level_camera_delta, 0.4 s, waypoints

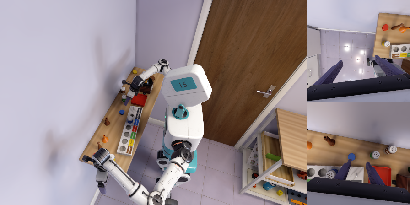R -105 1220 1047, -31 95 8, 25 1 97, 58. L -155 1100 395, 0 100 0, 7 0 100, 128. Base. Camera 1335, 7 76 65, 100 -9 0

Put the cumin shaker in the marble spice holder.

R474504599503494508500 L500500500500500500500
